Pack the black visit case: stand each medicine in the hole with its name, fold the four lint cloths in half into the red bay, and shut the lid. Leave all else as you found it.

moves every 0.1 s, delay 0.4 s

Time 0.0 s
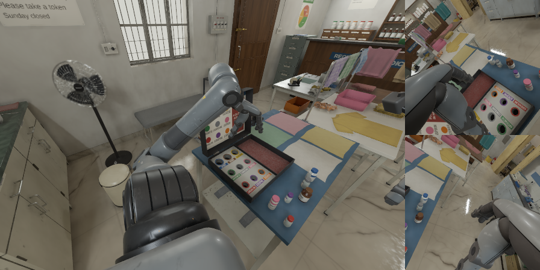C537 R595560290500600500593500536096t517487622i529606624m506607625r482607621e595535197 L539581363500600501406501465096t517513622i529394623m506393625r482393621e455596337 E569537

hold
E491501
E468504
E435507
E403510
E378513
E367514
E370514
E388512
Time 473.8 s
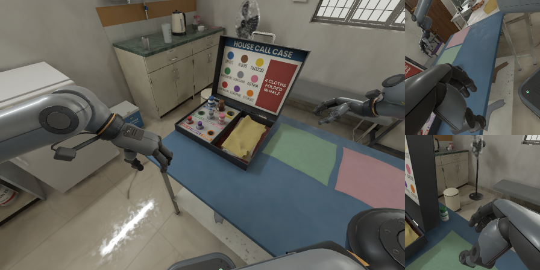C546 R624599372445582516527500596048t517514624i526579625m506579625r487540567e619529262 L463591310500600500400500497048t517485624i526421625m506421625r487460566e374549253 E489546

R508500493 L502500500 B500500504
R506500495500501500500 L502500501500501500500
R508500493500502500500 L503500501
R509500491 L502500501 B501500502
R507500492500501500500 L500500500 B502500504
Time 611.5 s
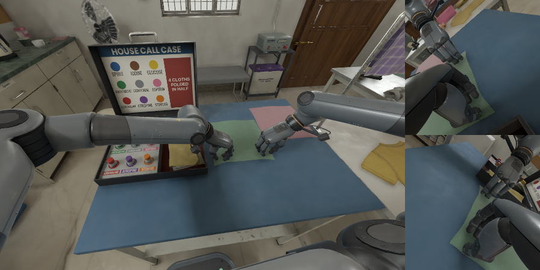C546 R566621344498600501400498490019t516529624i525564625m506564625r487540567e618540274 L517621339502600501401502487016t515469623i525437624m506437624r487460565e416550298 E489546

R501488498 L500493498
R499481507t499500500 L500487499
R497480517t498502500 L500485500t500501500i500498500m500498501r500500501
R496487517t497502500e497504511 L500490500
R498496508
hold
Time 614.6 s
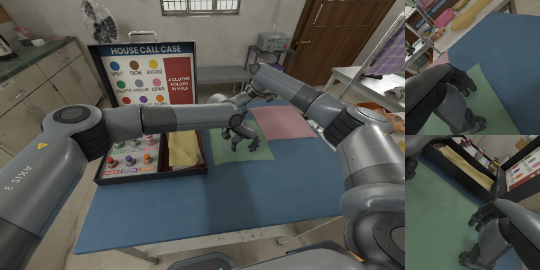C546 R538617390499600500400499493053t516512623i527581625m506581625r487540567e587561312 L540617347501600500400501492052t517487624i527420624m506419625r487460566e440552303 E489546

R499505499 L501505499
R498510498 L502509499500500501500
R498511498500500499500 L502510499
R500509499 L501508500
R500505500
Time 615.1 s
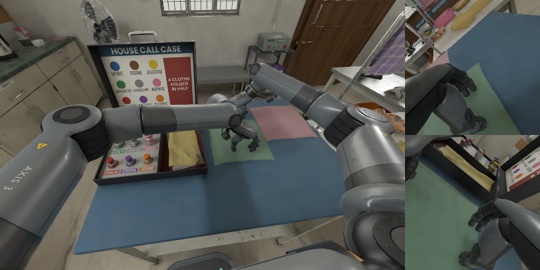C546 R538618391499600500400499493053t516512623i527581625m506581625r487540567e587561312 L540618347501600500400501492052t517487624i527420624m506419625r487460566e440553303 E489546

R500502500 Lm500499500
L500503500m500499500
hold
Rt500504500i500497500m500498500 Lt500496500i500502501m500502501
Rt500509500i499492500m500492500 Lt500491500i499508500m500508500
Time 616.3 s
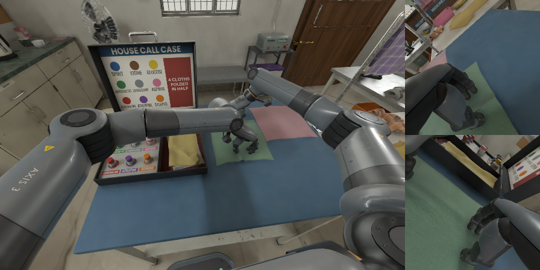C546 R537621390499600500400499493038t516519624i526572625m506573624r487540567e587563312 L541621347501600500400501492035t517479624i526425625m506429624r487460566e442555303 E489546

Rt498477507i501509503m500508504r500500503 Lt499508505i500501501m500499503r500500497
Rt498472508i501511504 Lt499510505i500500501m500497503r500500497
Rt498474506i501510503 Lt499508504i500499501m500498502
Rt499490501i501508501 Lt499506502r500499498
Rt500496500 Lt499505502i500499501m500500501r500498500
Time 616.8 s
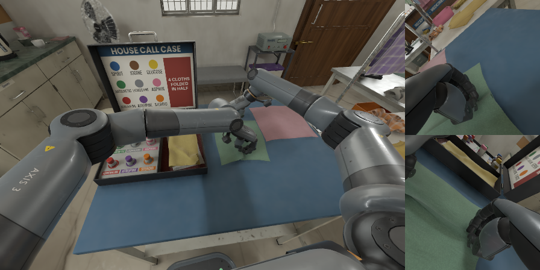C546 R537622390500600500400500493000t519547617i525560622m506559620r487540563e587563312 L541621347500600500400500492000t519452617i525440622m506442620r487460561e442555303 E489546

Ri500504500 Lt499505502i500499501m500500501r500499501
R500500500t500498500 L500500500r500500503
Rt500499500 Li500499501
Lt500503501r500500502
Rt500501500i500499500 Lm500501500r500500502
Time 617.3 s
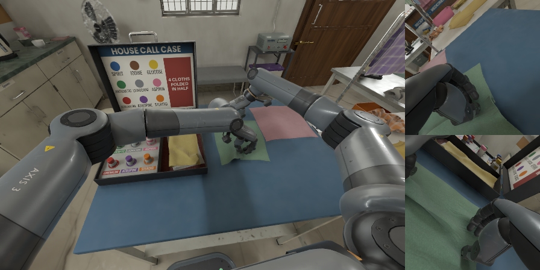C546 R537621390499600500400499493030t517523624i526569625m506568624r487540567e587563312 L541621347500600500400500492005t518461621i525440623m506439623r487459558e442555303 E489546

Rt500502500i500498500 Li500501500
Ri500497500 Li500500501
Rt500502500
Ri500498500 Lr500500501
Lt499502501r500501502
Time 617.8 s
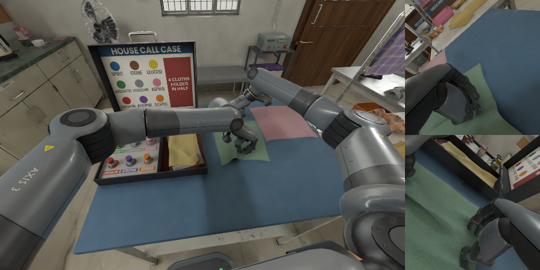C546 R537621390500600500400500493032t517522624i526572625m506569624r487540567e587563312 L541621347500600500400500492006t518463622i525440624m506440624r487459561e442554303 E489546

Rt500501500
R500497501 L500498501
R500491501500500501500i500499499 L499493501500500499500r500500501
R500487501 L499489500t500502501m500500501r500500503
R500486500 L500487499t500507500i501494500m500494501
R500490500i500501500 L500491500t500510500i501491500m500491501
L500496500m500492500
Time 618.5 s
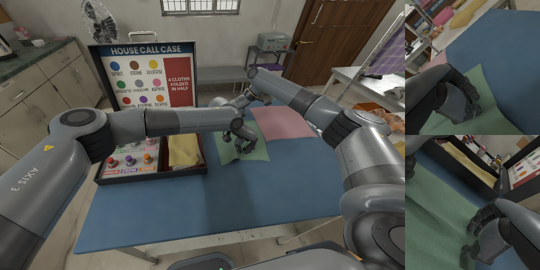C546 R537620390499600500400499493028t517525624i525569625m506569624r487540567e587563312 L541620347500600500400500492008t517464623i525441625m506440624r487460564e442554303 E489546

R500500500
hold
hold
hold
L500500500
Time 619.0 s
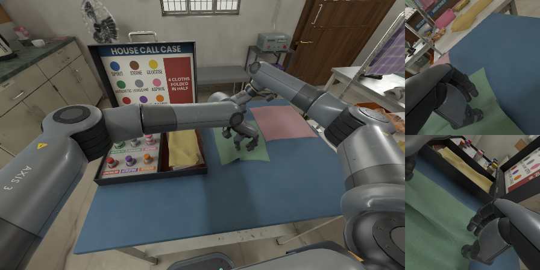C546 R537616390499600500400499493028t517525624i525569624m506569624r487540567e588561312 L541616347501600500400501492026t517474624i525432625m506432625r487460567e440553303 E489546

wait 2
R500499497t500498500i500502500m500502500 L499499503
R500498494t500494500i501506500m500506500 L499498506t500506500i501494500m500494500
R501497492 L499497509
R502497492 L499497510
R502497494 L499498508
R500498496 L499498505
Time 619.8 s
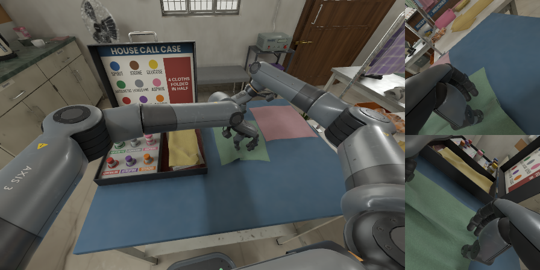C546 R537616390499600500400499493028t517525624i526569624m506569624r487540567e588561311 L541616348501600500400501492027t517475624i525432625m506431625r487460567e441553303 E489546

R500499498 L499499503
hold
hold
hold
L499501502500501502500
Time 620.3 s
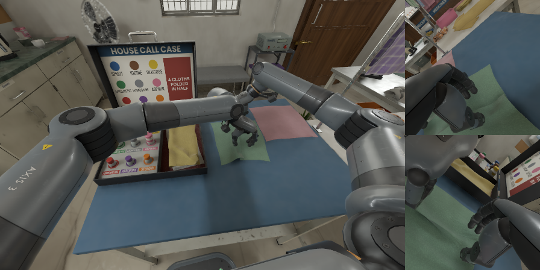C546 R538614386499600500400499493039t517519624i526575624m506575624r487540567e592560309 L540614352501600500400501492039t517481624i526426625m506425625r487460567e443553303 E489546

L497502505500501504500
L497504506499500505500
L497507505499500505500
L498509503500500503500
L500510501
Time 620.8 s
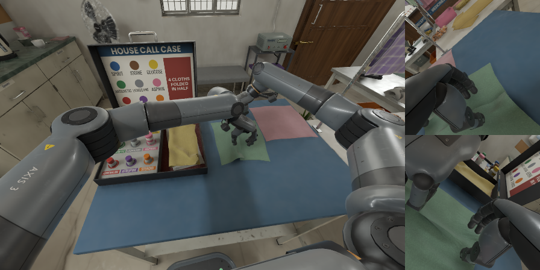C546 R538614386499600500400499493039t517519624i526575624m506575624r487540567e592560309 L540615353499600500400499493039t517481624i526426625m506425625r487460567e444554303 E489546

L500508500
L500505500
L500503500
hold
hold
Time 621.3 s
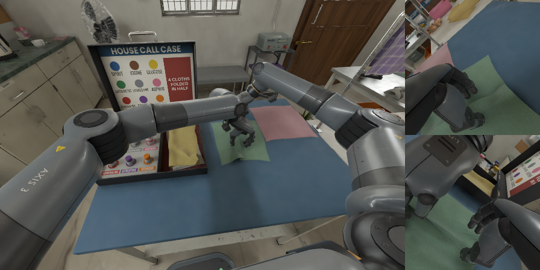C546 R538614386499600500400499493039t517519624i526575624m506575624r487540567e592560309 L539619355493600499401493492039t517481624i526426625m506425625r487460567e448555302 E489546

Lt500496500i500504500m500503500
Lt500493500i499506500m500505500
Li499506500m500505500
L499500499t500495500i499507500m500505500
Lt500496500i499507500m500505500
L500500500t500496500i499507500m500505500
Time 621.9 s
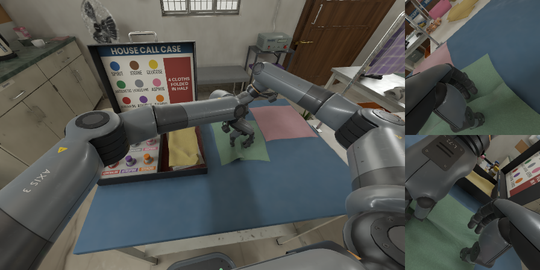C546 R538614386499600500400499493039t517519624i526575624m506575624r487540567e592560309 L539620355493600499401493492036t517479624i526427625m506427625r487460567e448556302 E489546

Lt500496500i499507500m500506500e501497500
Lt500496500i499507500m500506500
Lt500495500i499507499m500506500
Lt500495500i499508499m500506500
Lt500495500i499507500m500506500
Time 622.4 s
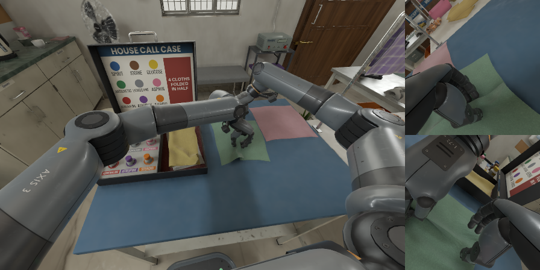C546 R538614386499600500400499493039t517519624i526575624m506575624r487540567e592560309 L538620355494600499401493492019t517471624i525438625m506435625r487460567e448556302 E489546

Lt500494499i499506499m500506499
Lt500494500i499506499m500506500
Lt500494500m500506500
Lm500506500
Lt501494498m500503498
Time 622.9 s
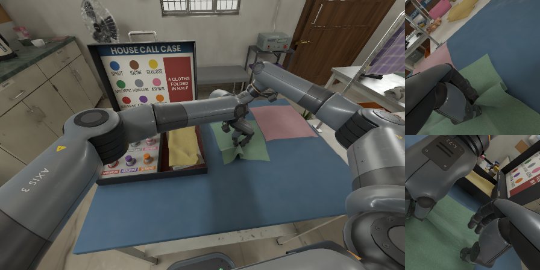C546 R538614386499600500400499493039t517519624i526575624m506575624r487540567e592560309 L538620355494600499401493492004t517466624i524447625m506444625r487460567e448555302 E489546

Lt502489496i499508497m500505497r500500498
Lt502486496i499510497m500506497r500500497
Lt502486496
Lr500500497
Lm500505497r500500497
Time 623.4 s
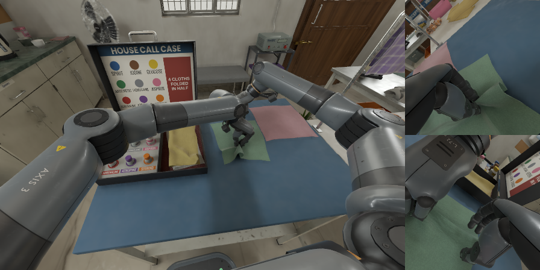C546 R538614386499600500400499493039t517519624i526575624m506575624r487540567e592560309 L538620355493600499401493492000t516464625i524448625m506449625r487460567e448554302 E489546

Lr500500497
Lr500500497
Lt503483495i499509497m500506497r500500497
Lt503477492i499512495m500508495
L500499500t503476491i499513495m500509495r500499498
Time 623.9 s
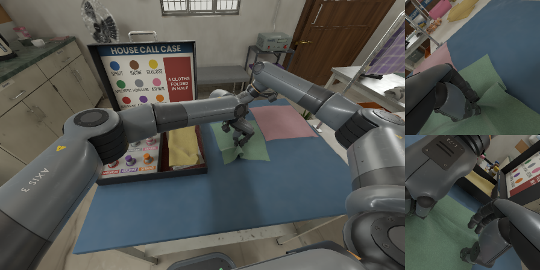C546 R538614386499600500400499493039t517519624i526575624m506575624r487540567e592560309 L539620355494600499401493492000t515464625i524449625m506451625r487460562e448554302 E489546

L500496500
L500493500500500498500r500499498
L500491500r500499499
L500490499500500498500r500499499
L501489499501500497500r500499499
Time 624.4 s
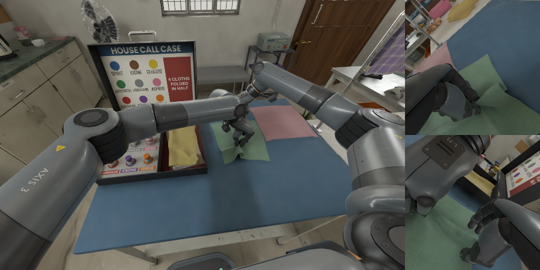C546 R538614386499600500400499493039t517519624i526575624m506575624r487540567e592560309 L538619355493600499401493492000t515463624i524448625m506451625r487459558e448554302 E489546

L501490499
L500494499500500499500
hold
hold
hold
